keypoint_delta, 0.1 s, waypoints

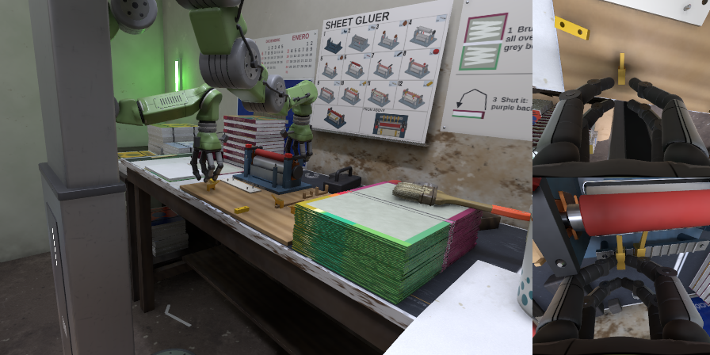R 131 235 1201, 1 98 21, -63 -16 76, 7, tips 18 -11 146, 18 11 146, -18 6 144, -18 -5 144. L -185 271 1045, 0 100 -1, 76 0 -65, 19, tips 18 18 147, 18 -18 146, -18 -18 146, -18 18 146. Base. Camera 1185, 1 25 97, 100 -5 0

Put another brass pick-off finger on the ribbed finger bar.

R501504499495499505504501495t500513495i500482492m500488494r500512494 L501499499496501505502501498i500500500m500500500r500500500 B500500500
